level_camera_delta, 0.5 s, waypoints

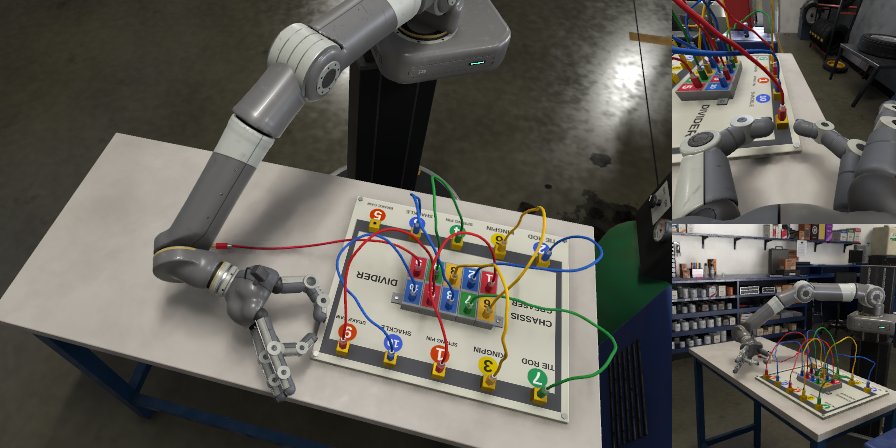R -32 845 351, 88 30 -37, -38 0 -92, 23, tips 0 -25 157, 30 122 159, 0 22 160, -30 124 157. Base. Camera 919, 0 83 56, 100 0 0

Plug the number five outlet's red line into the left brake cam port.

R349452612515492550499t500501500i500503497m500499500r500500500 B500500500
